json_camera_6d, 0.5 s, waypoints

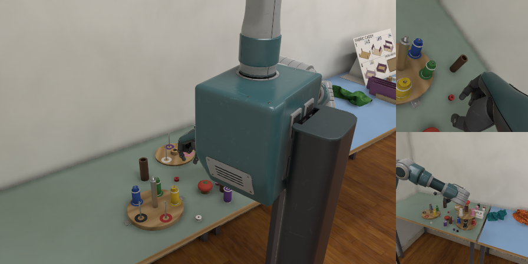R -32 100 1346, 1 87 49, -90 -21 39, 17, tips 15 24 124, 15 70 126, 7 43 74, -10 40 66, -21 39 60. Base. Camera 885, -1 -87 -50
{"arm": {"position": [-0.032, 0.100, 1.346], "rotation": [-0.439, 0.442, -0.782, -0.898, -0.210, 0.386], "gripper": 0.017, "thumb": [0.015, 0.024, 0.124], "index": [0.015, 0.070, 0.126], "middle": [0.007, 0.043, 0.074], "ring": [-0.010, 0.040, 0.066], "little": [-0.021, 0.039, 0.060]}, "base": [0.000, 0.000, 0.000]}

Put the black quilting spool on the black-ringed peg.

{"arm": {"position": [-0.016, 0.087, 1.376], "rotation": [-0.541, 0.416, -0.731, -0.841, -0.261, 0.474], "gripper": 0.017, "thumb": [0.016, 0.024, 0.124], "index": [0.015, 0.069, 0.126], "middle": [0.007, 0.043, 0.074], "ring": [-0.010, 0.040, 0.066], "little": [-0.021, 0.039, 0.060]}, "base": [0.000, 0.000, 0.000]}
